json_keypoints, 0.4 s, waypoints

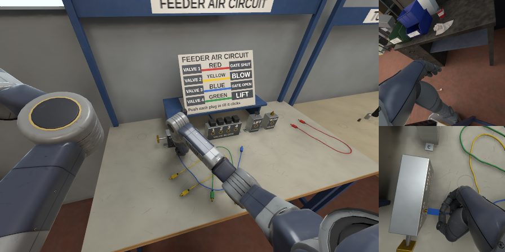R 645 -81 38, 47 49 -73, -19 -75 -63, 0, tips 16 38 106, 19 53 108, 6 45 63, -10 43 56, -22 41 51. L 488 449 333, 6 -1 -100, 58 -81 5, 96, tips 15 12 123, 21 -106 124, 4 -106 125, -13 -107 122, -28 -104 102. Base. Camera 117 -21 603, 75 -20 -63, -25 -97 0
{"right": {"points": [588.6, -140.4, 125.3, 647.3, -73.8, 43.9, 643.5, -88.8, 31.3], "thumb": [16.1, 38.3, 105.9], "index": [19.4, 53.2, 107.8], "middle": [6.4, 44.9, 62.5], "ring": [-9.9, 42.8, 55.8], "little": [-21.6, 41.5, 50.9]}, "left": {"points": [480.2, 450.2, 452.8, 521.7, 401.8, 335.8, 454.3, 496.0, 330.4], "thumb": [15.0, 12.0, 123.1], "index": [21.1, -105.7, 124.2], "middle": [3.9, -106.2, 125.3], "ring": [-12.6, -106.9, 121.5], "little": [-28.2, -104.4, 102.2]}, "base": [0.0, 0.0, 0.000]}

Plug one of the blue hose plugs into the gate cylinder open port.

{"right": {"points": [601.0, -140.0, 128.3, 659.9, -73.4, 47.2, 656.1, -88.4, 34.5], "thumb": [18.7, 48.0, 101.0], "index": [20.9, 43.4, 102.1], "ring": [-10.0, 43.1, 55.6], "little": [-21.0, 40.6, 51.6]}, "left": {"points": [479.7, 450.2, 452.9, 521.3, 401.8, 335.9, 453.9, 496.1, 330.5]}, "base": [0.0, -0.1, 0.000]}
